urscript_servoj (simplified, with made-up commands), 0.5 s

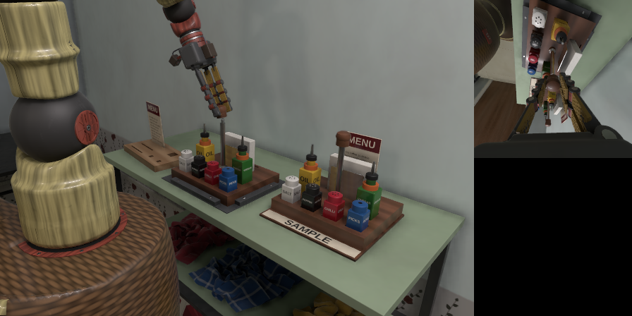R joints -16 -4 32 99 -28 60 116, 509 20 221, 4 -42 -91, 99 11 -1, 30. Torso joints 212. Base. Camera -282 -546 460, 78 50 -37, 54 -84 1
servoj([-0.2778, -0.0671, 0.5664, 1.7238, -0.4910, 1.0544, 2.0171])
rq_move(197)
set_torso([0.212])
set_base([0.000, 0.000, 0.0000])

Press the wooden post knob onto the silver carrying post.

servoj([-0.2657, -0.0642, 0.5759, 1.7291, -0.4929, 1.0312, 2.0149])
rq_move(215)
set_base([0.000, 0.000, 0.0001])
